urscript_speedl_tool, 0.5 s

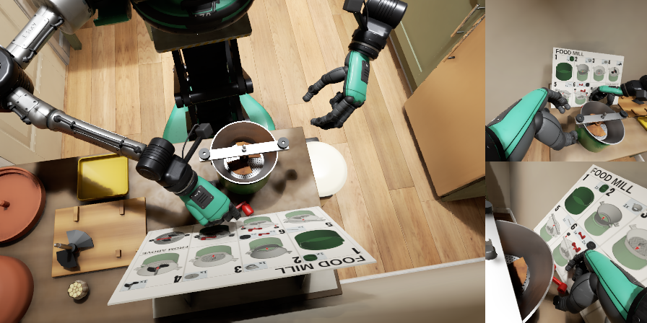R -39 741 176, 19 98 10, 71 -6 -71, 37, tips 15 11 124, 15 82 126, 6 44 74, -10 40 66, -21 39 60. L 149 596 346, -69 70 -19, -26 0 96, 44, tips 15 -17 124, 23 -76 125, 6 -76 125, -10 -40 67, -22 -39 59. Base. Camera 800, 0 93 36, 100 0 0

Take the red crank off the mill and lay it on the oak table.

speedl(in_tool([0.009, -0.011, 0.052, 0.02, 0.00, 0.05]), a=5) # right
rq_move(157) # right
set_thumb([0.000, 0.000, 0.000]) # right
set_index([0.000, 0.000, 0.000]) # right
set_middle([0.000, 0.000, 0.000]) # right
set_ring([0.000, 0.000, 0.000]) # right
set_little([0.000, 0.000, 0.000]) # right
speedl(in_tool([0.000, 0.000, 0.000, 0.00, 0.00, 0.00]), a=5) # left
rq_move(138) # left
set_thumb([0.000, 0.000, 0.000]) # left
set_index([0.000, 0.000, 0.000]) # left
set_middle([0.000, 0.000, 0.000]) # left
set_ring([0.000, 0.000, 0.000]) # left
set_little([0.000, 0.000, 0.000]) # left
set_base([0.000, 0.000, 0.000])
